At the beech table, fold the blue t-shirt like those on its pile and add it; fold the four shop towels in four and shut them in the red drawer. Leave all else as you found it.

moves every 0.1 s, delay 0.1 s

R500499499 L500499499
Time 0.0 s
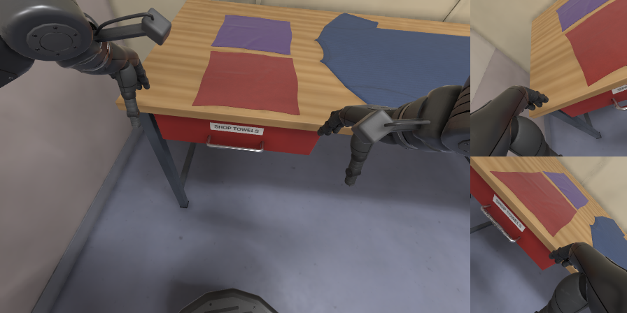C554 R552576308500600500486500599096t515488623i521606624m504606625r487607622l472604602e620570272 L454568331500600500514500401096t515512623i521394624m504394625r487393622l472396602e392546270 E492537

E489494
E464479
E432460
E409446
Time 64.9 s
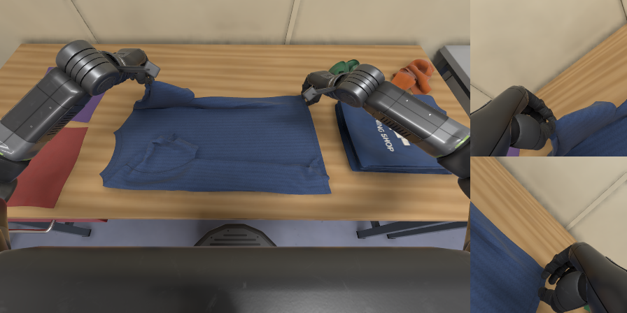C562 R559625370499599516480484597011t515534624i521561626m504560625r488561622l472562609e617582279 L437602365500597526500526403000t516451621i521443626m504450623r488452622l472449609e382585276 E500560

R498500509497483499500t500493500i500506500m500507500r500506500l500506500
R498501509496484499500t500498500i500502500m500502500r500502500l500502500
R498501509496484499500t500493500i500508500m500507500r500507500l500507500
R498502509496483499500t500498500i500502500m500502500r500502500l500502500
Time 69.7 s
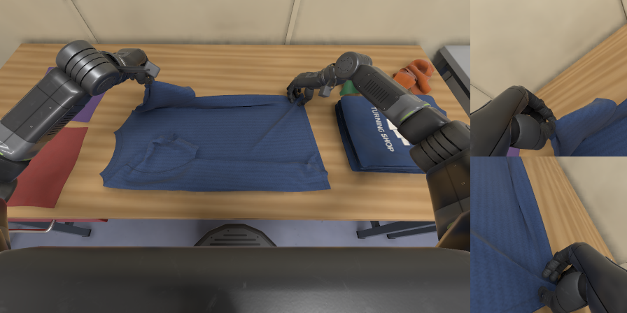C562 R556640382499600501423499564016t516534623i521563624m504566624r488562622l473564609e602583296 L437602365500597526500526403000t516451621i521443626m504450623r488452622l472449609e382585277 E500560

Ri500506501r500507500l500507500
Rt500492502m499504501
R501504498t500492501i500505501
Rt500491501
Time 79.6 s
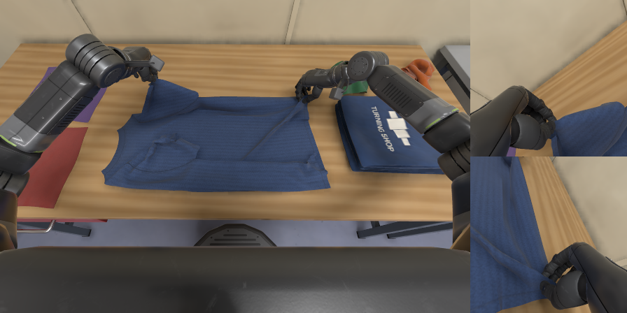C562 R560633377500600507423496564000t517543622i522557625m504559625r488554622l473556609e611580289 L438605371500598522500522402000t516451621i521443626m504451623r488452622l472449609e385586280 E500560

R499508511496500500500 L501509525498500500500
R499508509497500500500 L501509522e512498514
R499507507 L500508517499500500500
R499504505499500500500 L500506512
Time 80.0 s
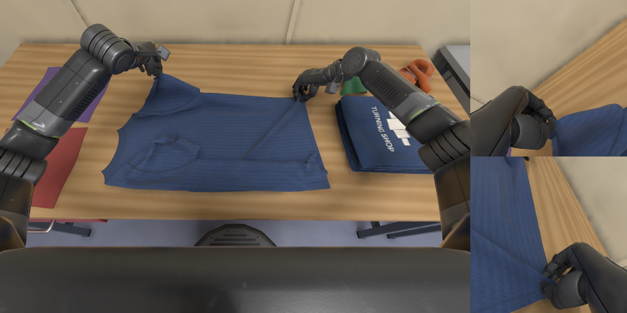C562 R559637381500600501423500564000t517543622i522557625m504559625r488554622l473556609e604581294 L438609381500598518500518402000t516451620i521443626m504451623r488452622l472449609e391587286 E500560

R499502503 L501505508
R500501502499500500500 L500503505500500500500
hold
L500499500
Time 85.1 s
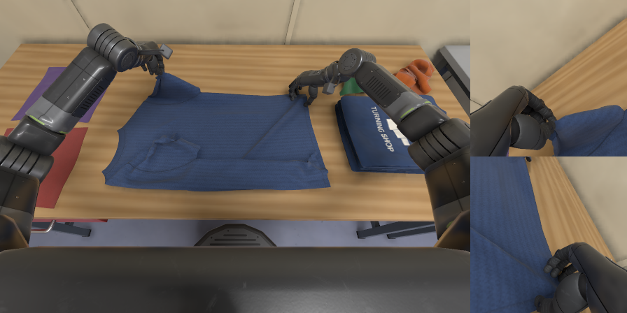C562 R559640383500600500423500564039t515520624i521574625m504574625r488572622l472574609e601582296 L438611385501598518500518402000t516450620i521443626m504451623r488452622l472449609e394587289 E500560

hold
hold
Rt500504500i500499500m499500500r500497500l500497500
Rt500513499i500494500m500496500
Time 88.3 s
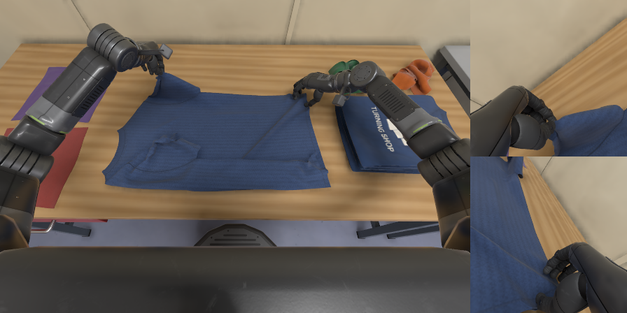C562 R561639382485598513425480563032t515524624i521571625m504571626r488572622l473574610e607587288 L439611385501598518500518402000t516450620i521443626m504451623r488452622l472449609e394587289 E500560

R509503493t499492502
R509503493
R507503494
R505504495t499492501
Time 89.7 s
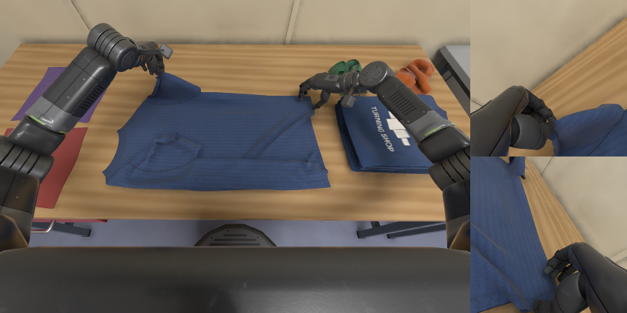C562 R565637379485598513424480562042t515515625i521571625m504571626r488572622l473574610e609586285 L438611384500598518500518402000t516450620i521443626m504451623r488452622l472449609e393587289 E500560

R495494508505489495500t500507499
R494497508506487494500t500507499
R495497509506486493500t500504500
R496497509506486493500
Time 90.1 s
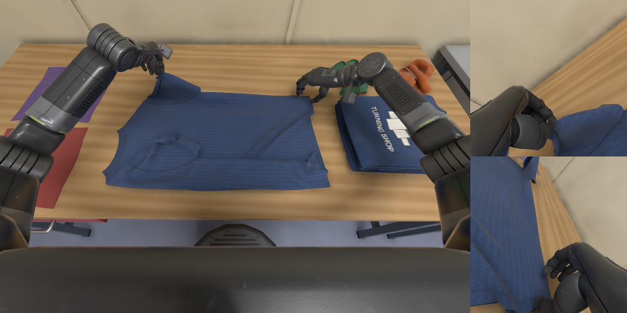C562 R563635383490598518415482549035t515521624i521571625m504571626r488572622l473574610e606585289 L438611384500598518500518402000t516450620i521443626m504451623r488452622l472449609e394586289 E500560

R497498508506487493500
R497499506506487493500
R497498505506486493500
R497498504506486493500
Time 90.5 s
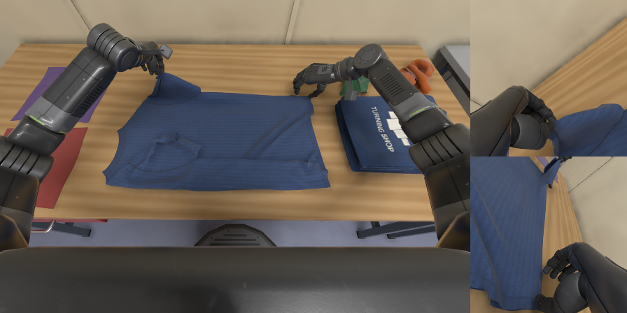C562 R562635387495597524405488530034t515522624i521571625m504571626r488572622l473574610e601584294 L438611384501598518500518402000t516450620i521443626m504451623r488452622l472449609e394586289 E500560

R498499503505487494500
R499502501504491495500
R500506499503494497500
R500507498
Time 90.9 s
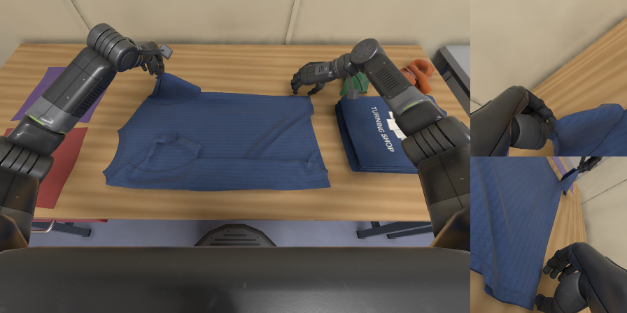C562 R562635388498595530401494514034t515522624i521571625m504571626r488572622l473574610e598583298 L438611384501598518500518402000t516450620i521443626m504451623r488452622l472449609e394586289 E500560

R500507499
hold
R500501499
hold
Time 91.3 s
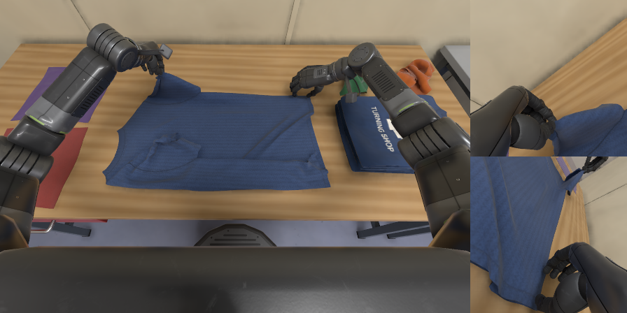C562 R562638388498595531401494513034t515522624i521571625m504571626r488572622l473574610e597584298 L438611384501598518500518402000t516450620i521443626m504451623r488452622l472449609e394586289 E500560

hold
R500499499
R500500499
R500501500
R500502500
R500502500
R499502500
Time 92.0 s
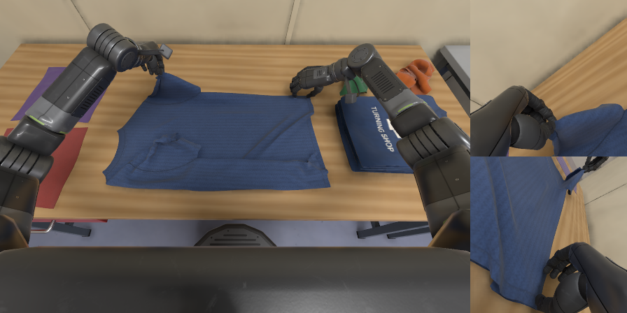C562 R562639388498595531401494513034t515522624i521571625m504571626r488572622l473574610e596584298 L438611384501598518500518402000t516450620i521443626m504451623r488452622l472449609e394586289 E500560

R499502500
R499501500
R500502500
hold
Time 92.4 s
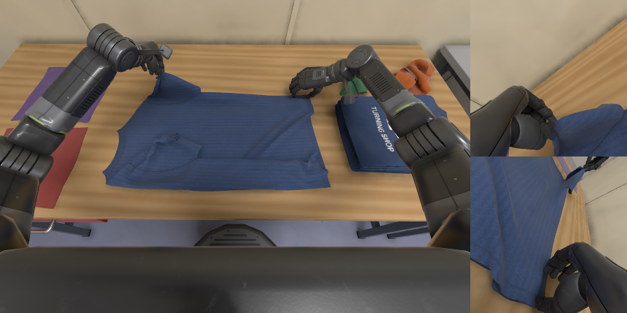C562 R562640389498595531401494513034t515522624i521571625m504571626r488572622l473574610e595584299 L438611384501598518500518402000t516450620i521443626m504451623r488452622l472449609e394587289 E500560

hold
Rt501500500
hold
R500502500
hold
R500502499
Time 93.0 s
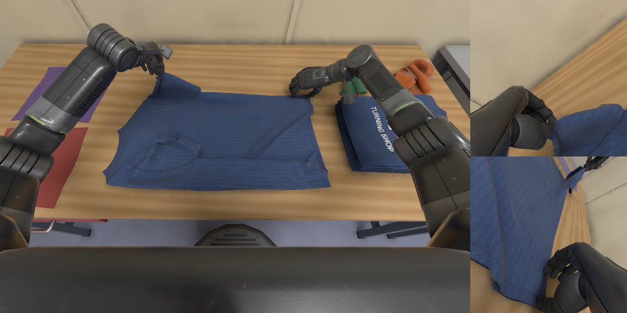C562 R562640389498595531401494513033t514523624i521571625m504571626r488572622l473574610e595584299 L438611385501598518500518402000t516450620i521443626m504451623r488452622l472449609e394587289 E500560

Rt502499501
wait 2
Rt501503500i500499500m500498500r500495500l500496500
Rt501510498i500495499m500496499r500493500l500493500
Rt502515496i500492498m500495498
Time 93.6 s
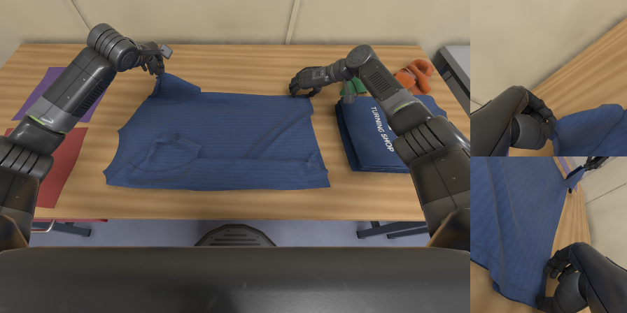C562 R562640389499595531401494513032t514523625i521570625m504571626r488570622l473572610e595584299 L438611385501598518500518402000t516450620i521443626m504451623r488452622l472449609e394587289 E500560

Rt502512497i500494499m500496499r500496500l500496500
R499501498t502510497i500494499m500496499r500497500l500498500
Rt501505499l500498500
R500501499t500502500m500498500r500498500l500498500
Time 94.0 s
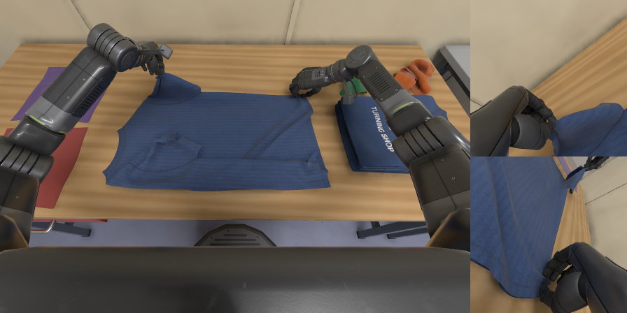C562 R561640389498595531401494513011t516538621i521563624m504565624r488564622l472566610e595584299 L438611384501598518500518402000t516450620i521443626m504451623r488452622l472449609e394587289 E500560

Rt500498502i500500501r500498500l500497500
Rt499495502i500501501r500498500
R501502499500500499500r500498500l500497500
Rt500496502m500500501r500498500
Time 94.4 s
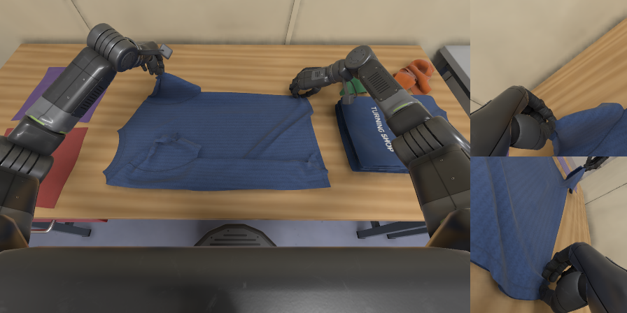C562 R561640389498595531401494513011t515537622i521562624m504564624r488562622l472563610e594584299 L438611384501598518500518402000t516450620i521443626m504451623r488452622l472449609e394587289 E500560

Rt500496502
Rt500496501i500502501
R500502500t500495501i500503501m500501500r500502500l500503500
Rt500495501i500502501m499500500r500504500l500504500
R500502499l500504500
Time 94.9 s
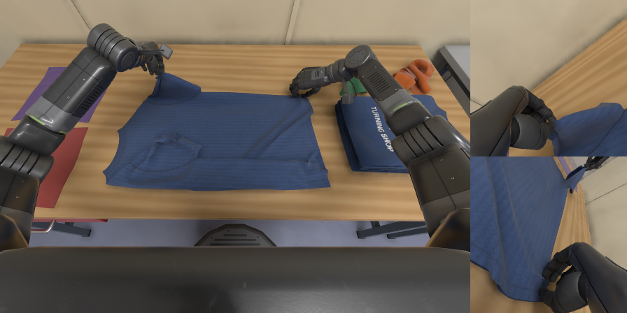C562 R561640390498595531401494513015t515534623i521562625m504564625r488561622l472563610e594584300 L438611385501598518500518402000t516450620i521443626m504451623r488452622l472449609e394587289 E500560

R500502499t500498501r500499500l500499500
R499502499t501506499i500498500m501498500r500496500l500496500
Rt502514496i500494498m501496498
Rt502518494i500491497m501495498r500497500l500497500
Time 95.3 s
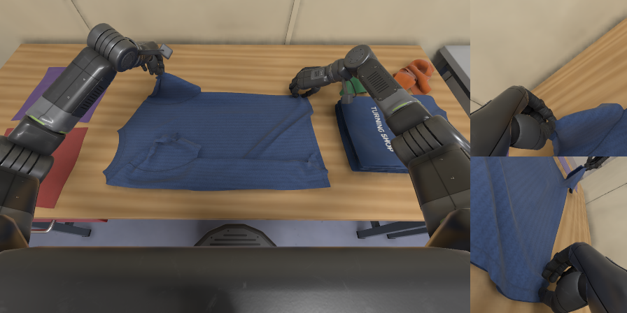C562 R561640390499595531401494513012t515535623i521561625m504563625r488561622l472563610e594584300 L438611385501598518500518402000t516450620i521443626m504451623r488452622l472449609e394587289 E500560

Rt502514494m500495498
R500502498t501509496
Rt501509496i500493498r500499500l500499500
Rt501510496
R501503499r500499500l500499500
Rt501509497
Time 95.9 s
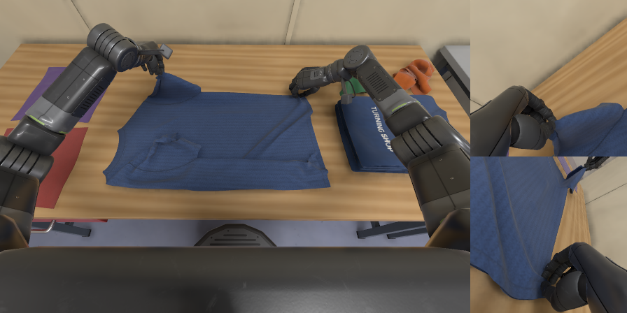C562 R560640390498595531401494513001t516543621i521559624m504559624r488558622l472560610e594584300 L438611384501598518500518402000t516450620i521443626m504451623r488452622l472449609e394587289 E500560

R500502499t501510496m500497499r500499500
Rl500499500
Rt501511496i499492498
R499503499
Rr500499500
R499502499t502512495m500496499l501499500
R499502499i500492497
Rr500499500
hold
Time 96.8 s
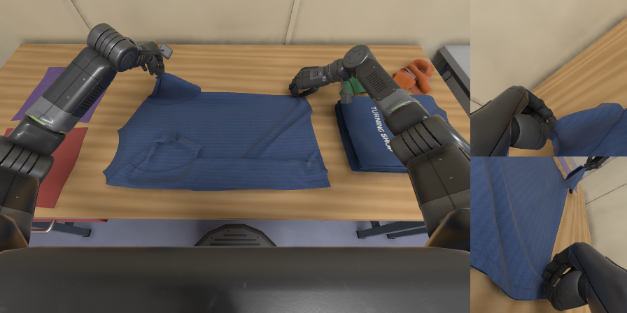C562 R560640390498595531401494513001t516543622i520558624m504558624r488556622l473558610e594584300 L438611385501598518500518402000t516450620i521443626m504451623r488452622l472449609e394587289 E500560

hold
hold
Rl500499500
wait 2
R499499499
R500496499
R501493500i500491497
R502490501
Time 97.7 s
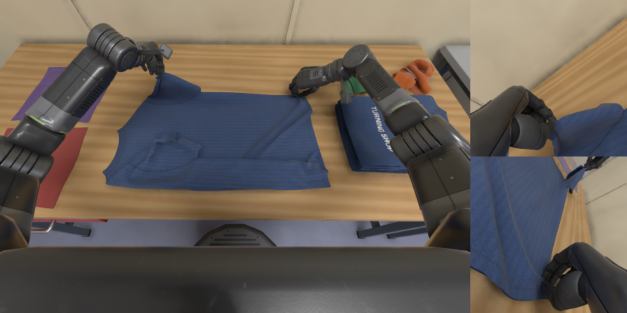C562 R560640390499595531401495513001t516543622i521559624m504558624r488555622l473557610e594584300 L438611384501598518500518402000t516450620i521443626m504451623r488452622l472449609e394587289 E500560

R502489502
R503490503
R503491504t501513495
R503492505
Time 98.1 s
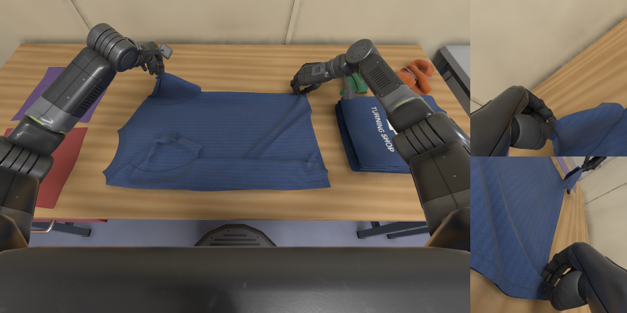C562 R561637391499595531401495513000t516543622i521559624m504558624r488555622l473557610e594583300 L438611384501598518500518402000t516450620i521443626m504451623r488452622l472449609e394586289 E500560

R503494504
R503496503i499490497m500496499r500499500
hold
hold
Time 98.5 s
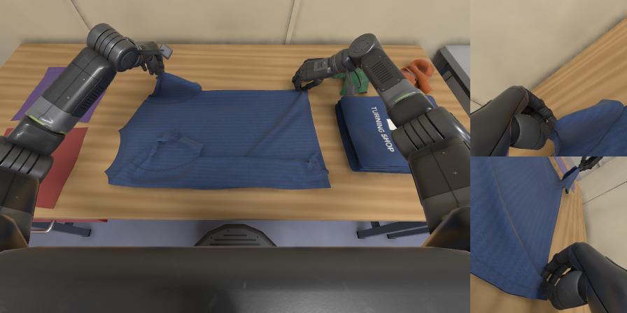C562 R562634393499595531401495513000t516543622i521559625m504558624r488555622l473557610e593581302 L438611384501598518500518402000t516450620i521443626m504451623r488452622l472449609e394586289 E500560

Rt501513494i499489496m501495498r500499500l500499500
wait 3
R499498498
R499496497 L501498498
R499494495 L501497498
R500492494 L501495498
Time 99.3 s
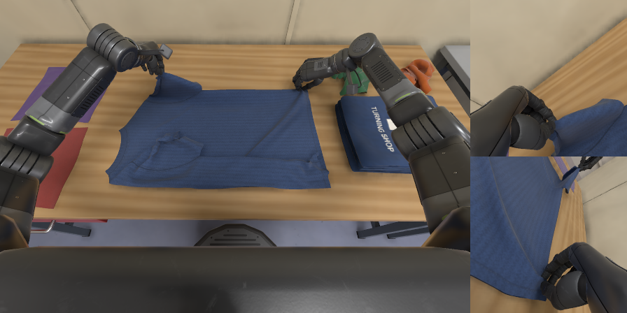C562 R562634392499595531401495513000t516543622i520559625m504557624r488554622l473556610e593581302 L439611384501598518500518402000t516450620i521443626m504451623r488452622l472449609e394586289 E500560

R499489492501500500500 L500494499
R500487491 L500493498
R499485488501500500500 L501492497
R500484486501500499500 L501490496
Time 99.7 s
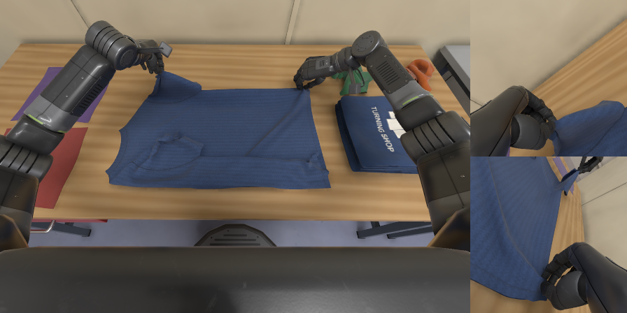C562 R562630390499595532401495513000t516543622i520559625m504557624r488554622l473556610e597581299 L439609384501598518500518402000t516450620i521443626m504451623r488452622l472449609e393586289 E500560

R499483483502500499500 L501490495
R499483481 L501489493
R499485479501500500500 L501488490
R499487477501500500500 L501487486502500500500
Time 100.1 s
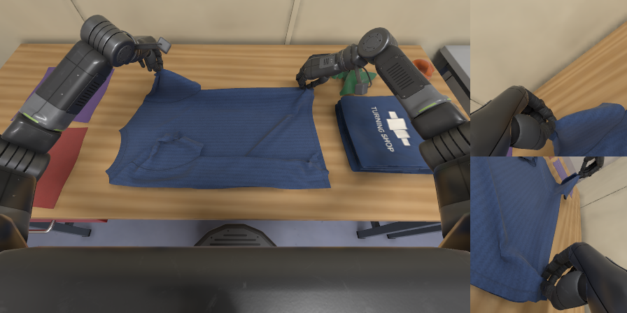C562 R562624384500594534401496513000t516543622i520559625m504557624r488554622l473556610e605581293 L439606382501598518500518402000t516450620i521443626m504451623r488452622l472449609e393585289 E500560

R499488475502500500500 L501487479503500500500
R499489474e520495481 L501488472503500500500
R499490474501500501500 L501488468503500500500
R499492475501500501500 L501491466503500500500
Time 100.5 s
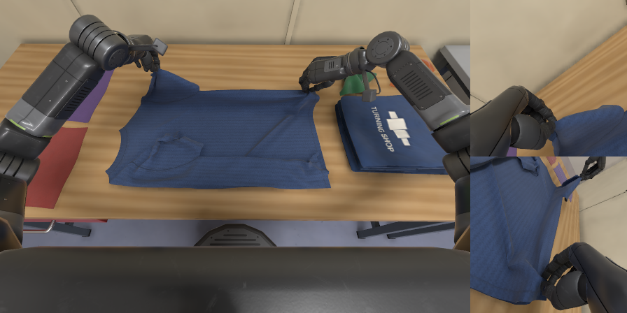C562 R561619374501593536401496513000t516543622i520559625m504557624r488554622l473556610e613580286 L440601375500598521500521402000t516451620i521443626m504451623r488452622l472449609e389585285 E500560

R499496477 L501495468
R500498479501500500500 L500499470502500500500
R500501480501499500500 L500503471502500500500
R500502480502500500500 L500505470502500500500
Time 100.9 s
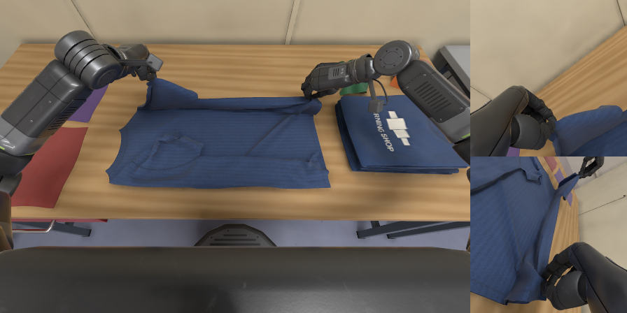C562 R561618366500593537401495513000t516543622i520559625m504557624r488554622l473556610e619579279 L440599363500597525500525403000t516451620i521443626m504451623r488452622l472449609e383585278 E500560

R499503481 L501507471502500500500e487498480
R499504482501500500500 L501509471502500500500
R500505483 L500512472502500500500
R500506484501500500500 L500513473502500500500
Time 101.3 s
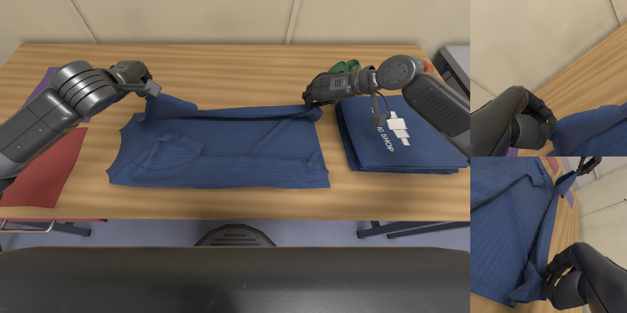C562 R561619358500592539401495513000t516543622i520559625m504557624r488554622l473556610e623578273 L440602351500596528500528404000t516451620i521443626m504451623r488452622l472449609e378584270 E500560

R500505486 L500513474502500500500
R500505486501500500500 L500513475
R499506487 L499514477
R500507488 L500515478
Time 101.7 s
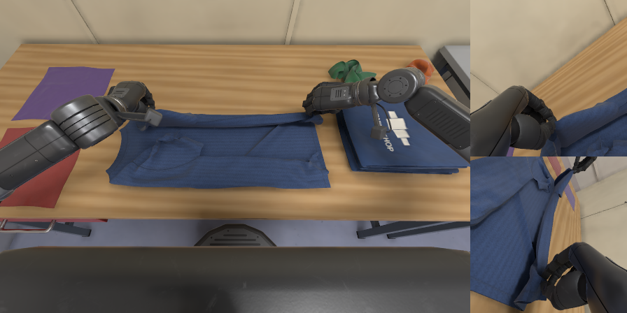C562 R561622352500591540401494513000t516543622i520559625m504557624r488554622l473556610e626577268 L441607341500595531500531405000t516451620i521443626m504451623r488452622l472449609e374584261 E500560

R500509488 L500518479
R500509489501499500500 L500519479
R499509490 L499520481
R500509491 L500520482
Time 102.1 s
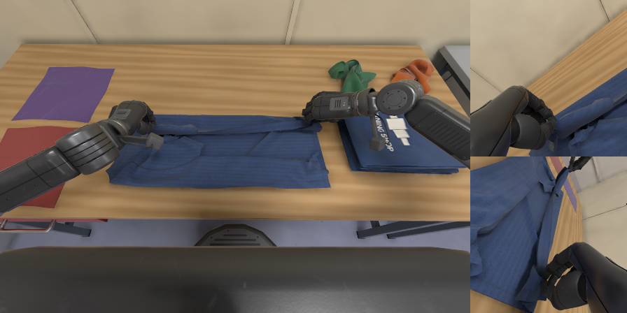C562 R561625348500591541401494512000t516543622i520559625m504557624r488554622l473556610e627577264 L441614332500595531500531405000t516451620i521443626m504451623r488452622l472449609e372584254 E500560

R500509492 L500519485
R500508494 L500517487
R500507495 L500516489
R500506496501501500500 L500513491
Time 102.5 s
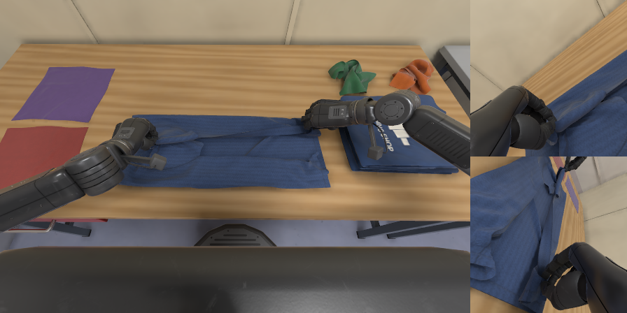C562 R561629345500591541401494512000t516543622i520559625m504557624r488554622l473556610e628577262 L441622326500595531500531405000t516451620i521443626m504451623r488452622l472449609e371584249 E500560

R500505497 L500511494
R499504498500500500500 L500509495e499499497
R499503499 L500506497e499499499
L499503498501500500500
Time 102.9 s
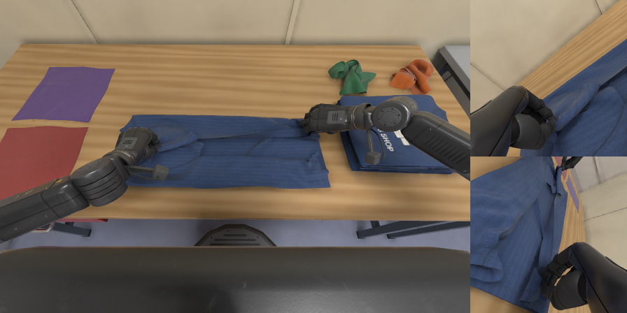C562 R561631343500591542401494512000t516543622i520559625m504557624r488554622l473556610e629577261 L441627323500595531500531405000t516451620i521443626m504451623r488452622l472449609e371585247 E500560

hold
L500500500
hold
hold
R500500500
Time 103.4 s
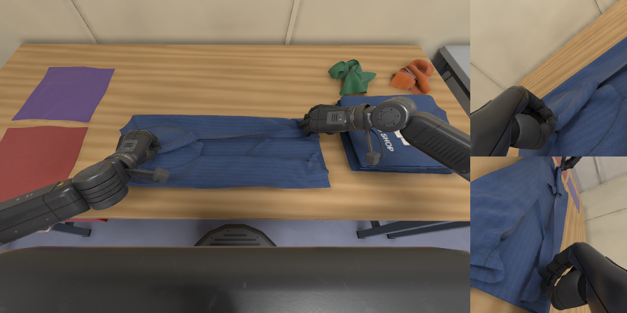C562 R561632343500591542401494512000t516543622i520559625m504557624r488554622l473556610e629577261 L441628322500595531500531405000t516451620i521443626m504451623r488452622l472449609e371585246 E500560

hold
hold
L500500501
R500500501
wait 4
R500501499 L500501500
R500502497 L500504499499500500500
